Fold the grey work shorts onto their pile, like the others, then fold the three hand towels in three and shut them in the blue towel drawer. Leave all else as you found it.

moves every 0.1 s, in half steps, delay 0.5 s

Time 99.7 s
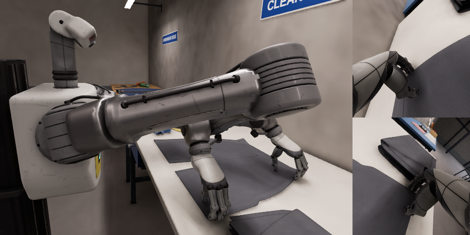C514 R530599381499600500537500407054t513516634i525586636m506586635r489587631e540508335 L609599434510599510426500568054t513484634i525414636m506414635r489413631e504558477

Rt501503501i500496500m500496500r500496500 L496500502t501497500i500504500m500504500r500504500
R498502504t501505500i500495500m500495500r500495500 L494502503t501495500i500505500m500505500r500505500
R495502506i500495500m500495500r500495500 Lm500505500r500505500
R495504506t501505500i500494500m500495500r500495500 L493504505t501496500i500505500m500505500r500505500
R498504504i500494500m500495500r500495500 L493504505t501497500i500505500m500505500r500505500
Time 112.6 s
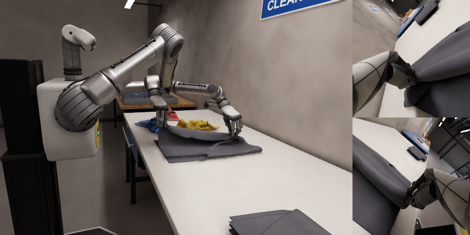C514 R487577500504599490539489408000t516538634i526553635m502552636r489551631e490482459 L577588511522597493460515590000t517458635i526444636m507447636r489449632e475534563

R495538506t504532486 L498514498498504498500t502483494
R498524502500500500500t504532486 L498508500t502483494
R498512500t504532486 L498504500500502498500t502483494
Rt504532486 L498500498t502483494
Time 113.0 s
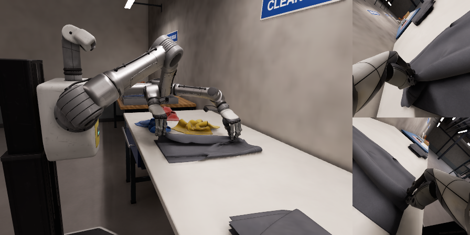C514 R485589503505599488537487408000t516538634i526553635m502552636r489551631e490491467 L577593512524597492464516592000t517458635i526444636m507447636r489449632e475537563

Rt504532486 Lt502483494
Rt504532486 Lt502483494
Rt504532486 Lt502483494
R498496496t504532486 L498498498t502483494
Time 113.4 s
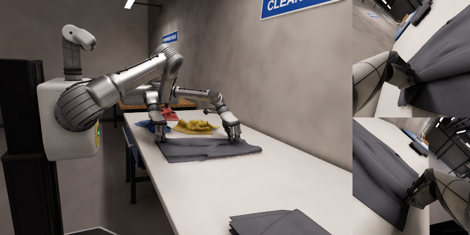C514 R485596505505599487536486408000t517538634i526553635m502552636r489551631e491499471 L577596513525596491467517593000t517458635i526444636m507447636r489449632e475541563

R499490494t504532486 L498494496502498500500t502483494
R501478488502500500500t504532486 L499486492502498502500t502483494
R504464482t504532486 L499478488502496502500t502483494
R506452476504498502500t504532486 L501474486502494502500t502483494
R507444470504498502500t504532486 L501468484502494504500t502483494
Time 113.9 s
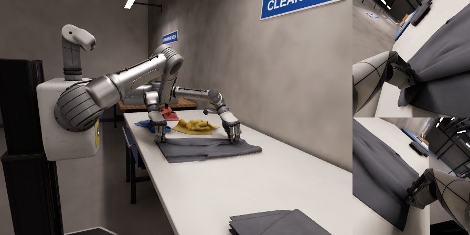C514 R485596505505599487536486408000t517539634i527553636m502553636r489551631e491499472 L577596513525596491467517593000t517458635i526444636m507447636r489449632e475541563

R509442467504498502500t504532486 L504466480502494504500t502483494
R511444465504498502500t504532486 L504468478504494504500t502483494
R511444463504498502500t504532486 L504468478504494502500t502483494
R512448461504498502500t504532486 L504468478502494504500t502483494e510478473
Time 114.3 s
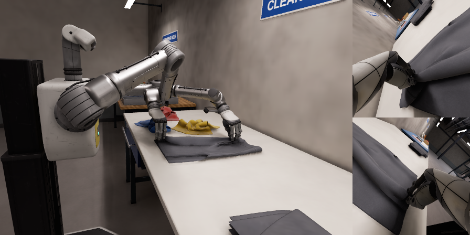C514 R486591503505599488537487408000t517539634i526553636m502553636r489551631e491496469 L578593511524597493465516592000t517458635i526444636m507447636r489449632e475539562

R512450461504498500500t504532486 L504468476502494504500t502483494e513476469
R512452459504500500500t504532486 L504470474502494504500t502483494
R512456457504500502500t504532486 L504472476504494502500t502483494
R514458457t504532486e505474444 L506474476504494500500t502483494
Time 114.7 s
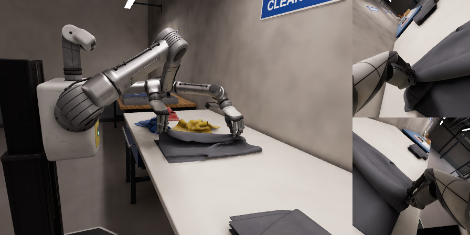C514 R488579496503600492539491408000t517539634i526553635m502552636r489551631e494486459 L579587508521598495461513591000t517458635i526444636m507447636r489449632e477534560

R516460455t504532486e503474444 L507474472t502483494
R514460453502500500500t504532486e503478440 L507474472502496500500t502483494
R515462449t504532486e506480436 L507474470502496500500t502483494
R515462447502500502500t504532486e506484434 L507476468502494498500t502483494
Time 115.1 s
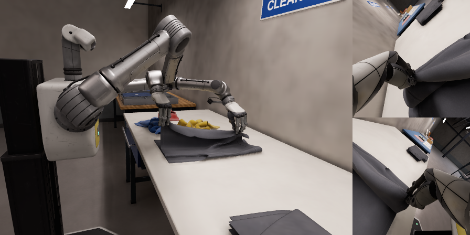C514 R491569488503600495540495408000t517539634i526553635m502552636r489551631e496478446 L580581504519598497456511589000t517458635i526444636m507447636r489449632e479529555

R517466445502500502500t504532486e506486432 L509476469502496498500t502483494
R517468445t504532486 L509478469502496498500t502483494
R515470445502500500500t504532486 L509480469502496500500t502483494
R514474451t504532486 L507480470502496500500t502483494
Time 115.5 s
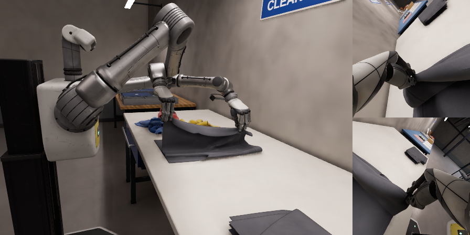C514 R494561479502600498540497408000t517539634i526553635m502552636r489551631e497472434 L582576499518598500453509588000t517458635i526444636m507447636r489449632e480525550

R512482461t504532486 L504484476t502483494
R506488474t504532486 L501490486502498498500t502483494
R503492488500500500500t504532486 L501494494t502483494
Rt504532486 Lt502483494
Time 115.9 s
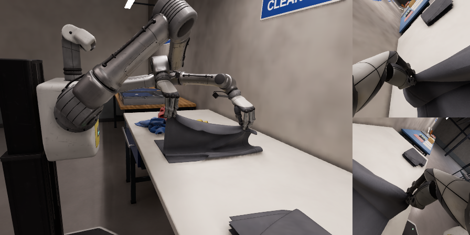C514 R498554468501600499540499408000t517539634i526553635m502552636r489550631e497468419 L585572492519598502450508587000t517458635i526444636m507447636r489449632e482522544

R498498500t504532486 Lt502483494
Rt504532486 Lt502483494
Rt504532486 Lt502483494
Rt504532486 Lt502483494
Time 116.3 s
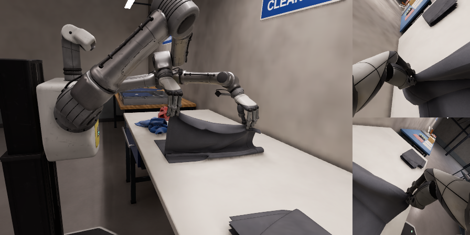C514 R501551460500600500540500408000t517539634i526553635m502552636r489550631e497467408 L586570488518598503449507586000t517458635i526444636m507447636r489449632e483521538

Rt504532486 Lt502483494
R496498502t504532486 L494496501t502483494
Rt504532486 Lt502483494
Rt504532486 Lt502483494
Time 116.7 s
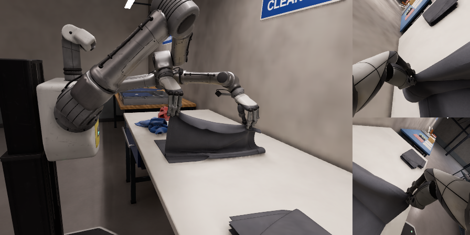C514 R501551460500600500540500408000t517539634i526553635m502552636r489550631e497467407 L586569488519598504449507586000t517458635i526444636m507447636r489449632e483521537

R498498502t504532486 L496498502t502483494
Rt504532486 Lt502483494
Rt504532486 Lt502483494
Rt504532486 Lt502483494
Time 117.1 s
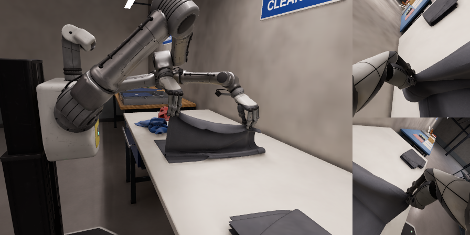C514 R501551460500600500540500408000t517539634i526553635m502552636r489550631e497467407 L586569488519598504449507586000t517458635i526444636m507447636r489449632e483521537

Rt504532486 Lt502483494
Rt504532486 Lt502483494
Rt504532486 Lt502483494
R498494498t504532486 L496496496500498500500t502483494
R499492492t504532486 L499492492t502483494
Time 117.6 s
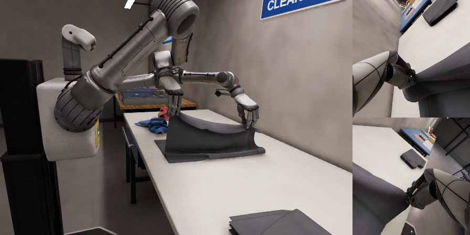C514 R501551460500600500540500408000t517539634i526553635m502552636r489550631e497467407 L586569488519598504449507586000t517458635i526444636m507447636r489449632e483521538

R501486484t504532486 L499488484500496500500t502483494
R506480476t504532486 L502484476502494500500t502483494
R508476473t504532486e491494469 L505480470504494498500t502483494
R509474469t504532486e479484466 L507478466504494498500t502483494
R507470466t504532486e471478467 L505476464504492498500t502483494
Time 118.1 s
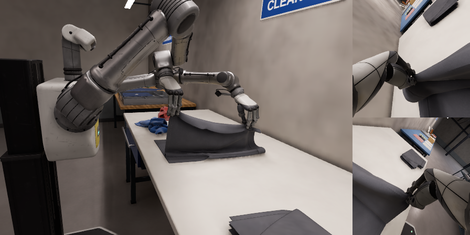C514 R501550460500600500540500408000t517539634i526553635m502552636r489550631e497467407 L586569487519598504448507585000t517458635i526444636m507447636r489449632e483520538

R507470466t504532486e477484466 L505478466502492498500t502483494
R509474471t504532486 L505478470502492498500t502483494
R508478477t504532486 L504482474502494498500t502483494
R505484484t504532486 L502486482502496498500t502483494
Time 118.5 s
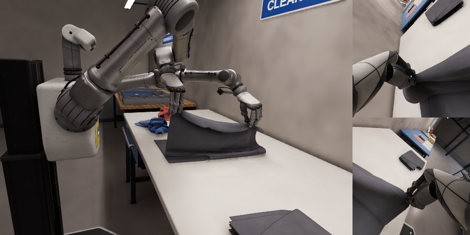C514 R503546455500600500540500408000t517539634i526553635m502552636r489550631e496466401 L588566482518598506445505584000t517458635i526444636m507447636r489449632e484519532

R501488490t504532486 L499490490t502483494
Rt504532486 Lt502483494
Rt504532486 Lt502483494
Rt504532486 Lt502483494
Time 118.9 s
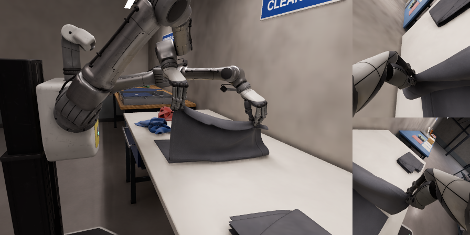C514 R505541448500600501540500408000t517539634i526553635m502552636r489550631e491463393 L590562476518598509441504580000t517457635i526444636m507447636r489449632e485517523

Rt504532486 Lt502483494
Rt504532486 Lt502483494
Rt504532486 Lt502483494
Rt504532486 Lt502483494
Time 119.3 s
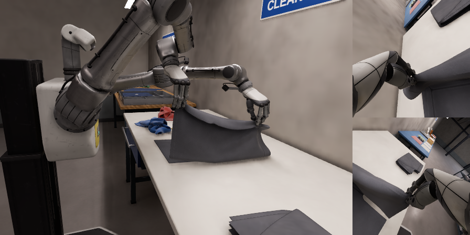C514 R506539446500600500540500408000t517539634i526553635m502552636r489550631e490463390 L591561473519598510440504580000t517457635i526444636m507447636r489449632e485517518

Rt504532486 L492496503t502483494
Rt504532486 Lt502483494
Rt504532486 Lt502483494
Rt504532486 Lt502483494
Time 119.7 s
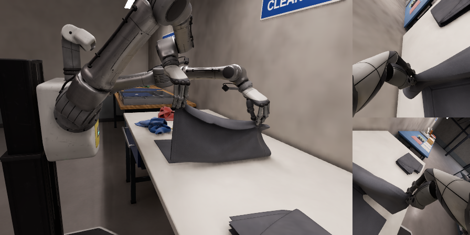C514 R506539446500600500540500408000t517539634i526553635m502552636r489550631e490463390 L591561473519598510440504580000t517457635i526444636m507447636r489449632e485517518

Rt504532486 Lt502483494
Rt504532486 Lt502483494
Rt504532486 Lt502483494
Rt504532486 Lt502483494
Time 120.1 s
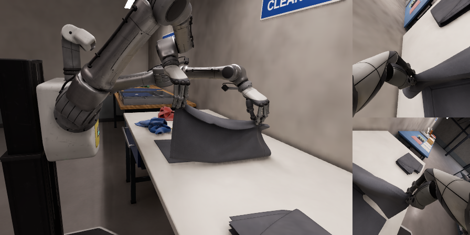C514 R506539446500600500540500408000t517539634i526553635m502552636r489550631e490463390 L591560474519598510440504580000t517457635i526444636m507447636r489449632e485516519

Rt504532486 Lt502483494
Rt504532486 L496498502t502483494
Rt504532486 Lt502483494
Rt504532486 Lt502483494
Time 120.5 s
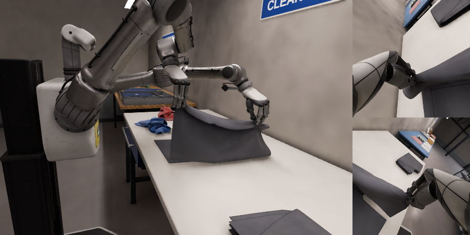C514 R506539446500600500540500408000t517539634i526553635m502552636r489550631e490463390 L591560474519598510440504580000t517457635i526444636m507447636r489449632e485516519

Rt504532486 Lt502483494
Rt504532486 Lt502483494
Rt504532486 Lt502483494
Rt504532486 Lt502483494
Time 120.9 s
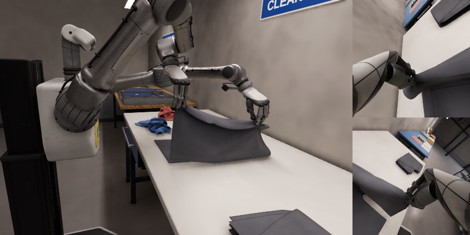C514 R506539446500600500540500408000t517539634i526553635m502552636r489550631e490463390 L591561474519598510440504580000t517457635i526444636m507447636r489449632e485516519

Rt504532486 Lt502483494
Rt504532486 Lt502483494
Rt504532486 Lt502483494
Rt504532486 Lt502483494
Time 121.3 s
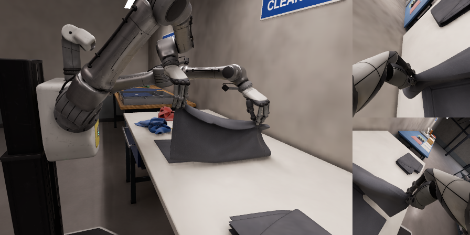C514 R506539446500600500540500408000t517539634i526553635m502552636r489550631e490463390 L591561474519598510440504580000t517457635i526444636m507447636r489449632e485516518

Rt504532486 Lt502483494
Rt504532486 Lt502483494
Rt504532486 Lt502483494
Rt504532486 Lt502483494
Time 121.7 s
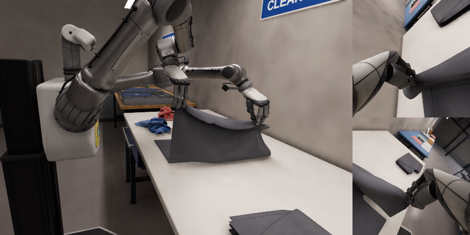C514 R506539446500600500540500408000t517539634i526553635m502552636r489550631e490463390 L591561474519598510440504580000t517457635i526444636m507447636r489449632e485516518

Rt504532486 Lt502483494
R496500502t504532486 L494498503t502483494
R495502506t504532486 L491502507t502483494
R495506512t504532486 L489506513500502500500t502483494
R492512521t504532486 L488514523500506500500t502483494e500504520
R489520529t504532486 L485518531500508500500t502483494
R487524537t504532486 L483524537498508500500t502482494i497510496
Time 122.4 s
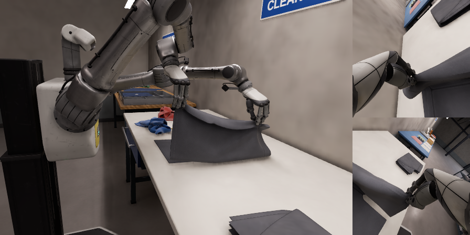C514 R506539446500600500540500408000t517539634i526553635m502552636r489550631e490463390 L591561474519598510440504580000t517457635i526444636m507447636r489449632e485516518

R484528539t504532486 L482530539496510498500t502483494
R484528541t504532486e511506553 L485530537496510498500t502483494
R484530541500500500500t504532486e509506555 L485528535496508498500t502483494
R485530537t504532486 L487526531496508498500t502483494
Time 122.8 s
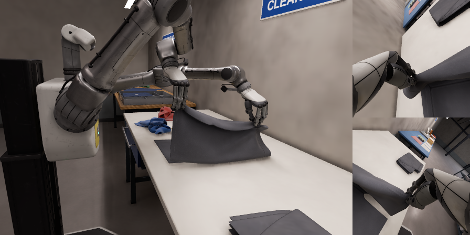C514 R505541448500600500540500408000t517539634i526553635m502552636r489550631e491463393 L590563476519598510441503581000t517457635i526444636m507447636r489449632e485516522

R485532537498500500500t504532486 L487526531496506500500t502482494
R485532537t504532486 L488524527496506500500t502483494
R485532537498500498500t504532486 L488522525496506498500t502483494
R485532535t504532486 L490518525498506498500t502483494
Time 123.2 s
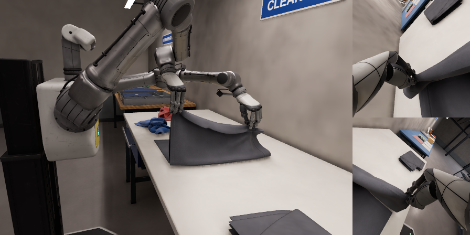C514 R503547456500600500540500408000t517539634i526553635m502552636r489550631e493464402 L587569483521598507447505585000t517457635i527444636m507447636r489449632e484519534

R485532535498502498500t504532486 L490518523498506500500t502483494
R485534535t504532486 L490518521498504500500t502483494
R487536535498500500500t504532486e503520556 L490518519496504498500t502483494
R487534535498500500500t504532486 L490516517496504498500t502483494
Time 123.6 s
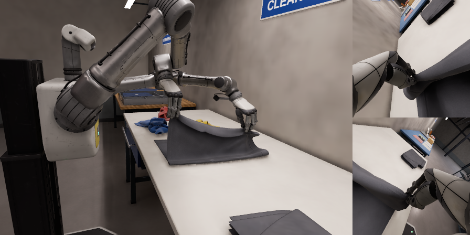C514 R500554464500600498540498408000t517539634i526553635m502552636r489550631e495466414 L585575489522598503451508587000t517457635i527444636m507447636r489449632e482523542

R485534535t504532486 L490516517498506500500t502483494e495516508
R485534535498502498500t504532486 L490516519498506500500t502483494
R485536533t504532486 L490516517498504500500t502483494
R487536533498500498500t504532486 L490516517498504500500t502483494
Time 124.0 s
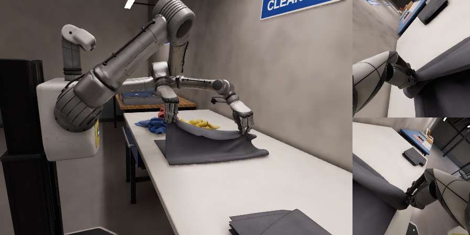C514 R497562471502600496539496408000t517539634i527553635m502552636r489550631e496469426 L584579494523597501455510589000t517457635i527444636m507447636r489449632e481527548

R487536531498500500500t504532486 L493518515498504498500t502483494
R487536531498502500500t504532486 L493518515498504498500t502483494
R487536531498502498500t504532486 L493516515498504500500t502483494
R485536531498500498500t504532486 L491516515498504500500t502483494
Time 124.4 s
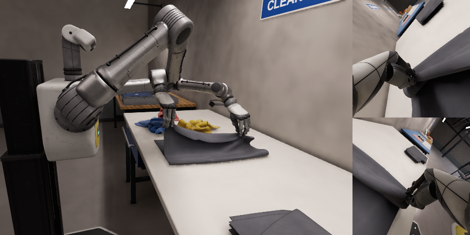C514 R495569479502600494539494408000t517539634i527553635m502552636r489550631e496473438 L582583498524597498458512590000t517457635i527444636m507447636r489449632e480529552

R485536531498500498500t504531486 L491516515498504500500t502483494
R487538531498500498500t504531486 L493516513498504500500t502483494
R487538531498500500500t504532486 L493518513500504500500t502483494
R487538531498500500500t504531486e490536545 L493518513500504498500t502483494
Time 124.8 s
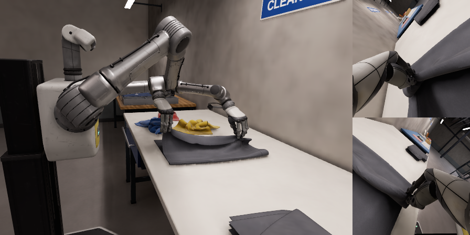C514 R492577486503600492538492408000t517539634i527553636m502552636r489550631e496480448 L581587501525597495461514591000t517457635i527444636m507447636r489449632e479533555

R487536529498500498500t504531486 L493516513t502483494
R488532525498500498500t504531486 L493514511498502500500t502483494
R490526519t504531486 L495510508498504500500t502483494
R493518513t504531486 L496506504t502483494
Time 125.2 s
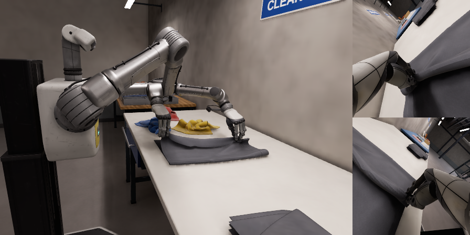C514 R490585492504599490537489408000t517539634i527553636m502552636r489550631e495487458 L580591505525597493464516592000t517457635i527444636m507447636r489449632e478537558

R497510506t504531486 L498504502t502483494
Rt504531486 Lt502483494
R498498500t504531486 Lt502483494
R498498500t504531486 Lt502483494
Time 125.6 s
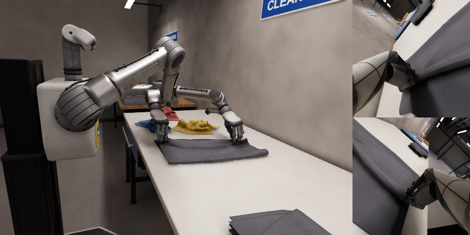C514 R488593499505599487537486408000t517539634i527553636m502552636r489550631e492494467 L579595508525596492466517593000t517457635i527444636m507447636r489449632e477540560

Rt504531486 Lt502483494
Rt504531486 Lt502483494
Rt504531486 Lt502483494
R498498496t504531486 L498498496t502483494
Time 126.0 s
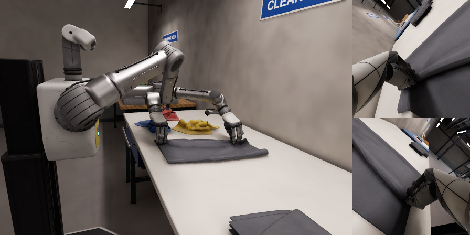C514 R487596501505599487537486408000t517539634i527553636m502552636r489550631e491496469 L579596509525596491467517593000t517457635i527444636m507447636r489449632e477541560

R501500494t504531486 L501498494t502483494
R500500496t504531486 Lt502483494
Rt504531486 Lt502483494
Rt504531486 Lt502483494
Rt504531486 Lt502483494
R498498498498502500500t503527489i495486494m503492495r500504501 Lt501487496i497506498m500503498r500496500
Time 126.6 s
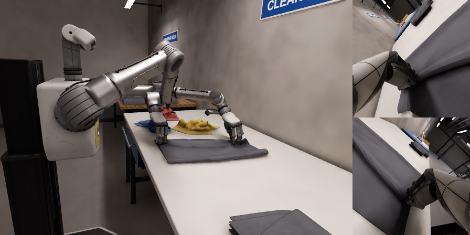C514 R487596501505599487537487408000t517539634i527553636m502552636r489550631e491496469 L579596509525596491467517593000t517457635i527444636m507447636r489449632e477541559

Rt500507497i499507501m503508500r500518503 Lt499504499i500490501m500489500r499482502
R498500498500500500500t497483500i500527502m502528501r499533502 Lt496522499i501476500m500471500r500470502
Rt495472500i498532500m502531500r500529500 Lt496526500i501470499m500468500r500472500
Rt495472501i499523499r500516498 Lt496525500i499481499m500478499r500484498
Rt498487500i498513498m501512499r500509498 Lt498513499i498489499m500490499r500491498
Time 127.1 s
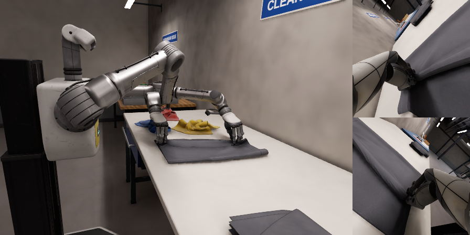C514 R487596501505599488537487408000t517539634i527553636m502552636r489550631e492496469 L579596508525596491467517593000t517457635i527444636m507447636r489449632e477541559

Ri499505499 Lr500494499
hold
hold
hold
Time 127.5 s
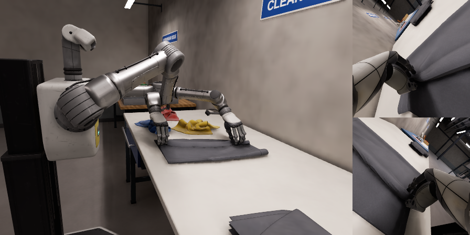C514 R487596501505599487536486408035t514526634i527577637m506577637r488580634e491496469 L579596508525596491467517593037t514474635i527422637m507421636r489421633e477541559

hold
hold
Le505486490
Le509468485
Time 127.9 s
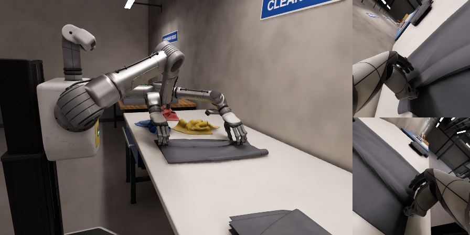C514 R487596501505599487536486408060t512513634i525589635m507589636r488589632e492496469 L579596508525596491467517593060t512487634i525411636m507411635r489411631e477541559

Le510456479
Le508456475
Le509460471
Le513466465
L498496500
R498498500502500500500 L496496500502500500500
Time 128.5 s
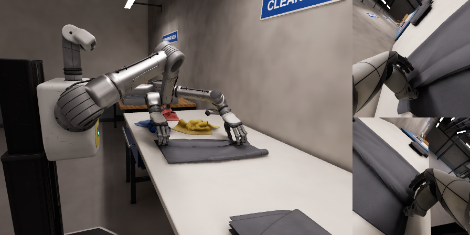C514 R487596501505599487536486408060t512513634i525589635m507589636r488589632e491496469 L579596508525596491467517593060t512487634i525411636m507411635r489411631e478538558

R495498506504500500500 L493498505506498503500
R495498512506500501500 L493498509508498503500e505490486
R493498513508500503500 L493498513510498503500
R493498515508500503500 L491496515510498503500
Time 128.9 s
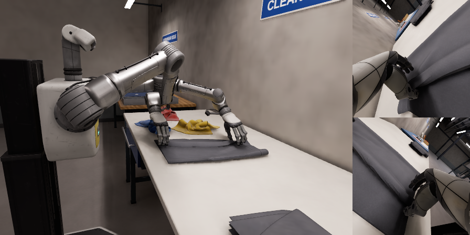C514 R487596501505599487536486408060t512513634i525589635m507589636r488589632e491497469 L579596508526596491467517593060t512487634i525411636m507411635r489411631e479528554

R492498517508498503500 L490498517510498505500
R490498519508498503500 L492496517508498505500
R490498519508498503500 L492496517508498503500
R492498517506498503500 L492496517508498503500
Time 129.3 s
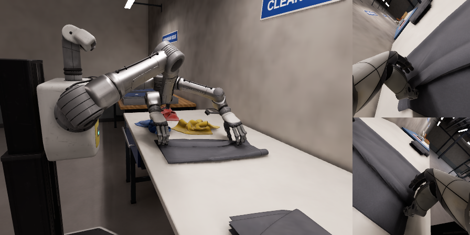C514 R487596502505599489536488408060t512513634i525589635m507589636r488589632e491496469 L579596510525597494466514593060t512487634i525411636m507411635r489411631e479525553

R492498517506498503500 L492496517508498503500
R492498519508498503500 L492496519508498503500
R492498519508498503500 L492498519508500503500
R492498517508498503500 L492496517508500503500
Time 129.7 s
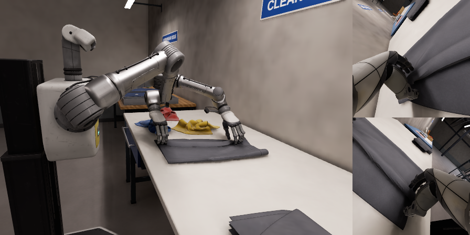C514 R485596506502600494537494407060t512513634i525589635m507589636r488589632e491497469 L578596514522598500464508593060t512487634i525411636m507411635r489411631e479522553

R493498515506498503500 L492496517508498503500
R492498517506498503500 L492496517506498503500
R490498517 L490498517504498502500
R490498517504498500500 L490498519504498500500e502498500
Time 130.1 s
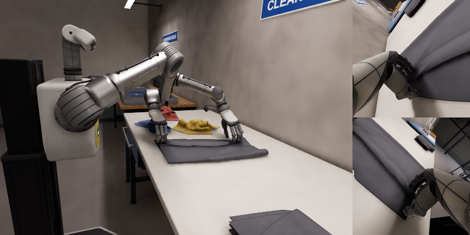C514 R484596511501600499539499408060t512513634i525589635m507589636r488589632e491497470 L576596519520598506463502593060t512487634i525411636m507411635r489411631e478519553

R490498517e503518506 L492498519504498500500
R492498517502498500500e510526505 L492496519
R494498518502498502500e510526505 L492496519502498500500
R492498517504498502500e508522505 L492496519502496500500
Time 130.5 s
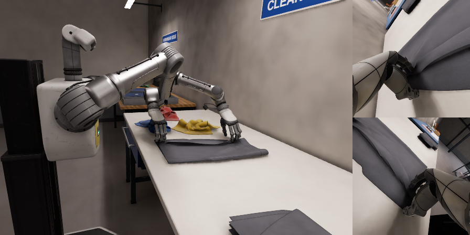C514 R482596515499600503540503408060t512513634i525589635m507589636r488589632e491498471 L575595523518598511462497593060t512487634i525411636m507411635r489411631e477518554

R493498515e506520505 L490496517504496502500
R493498515504498500500e506520505 L490496517
R493498515e503520506 L492496517
R493498513 L492498517502498500500
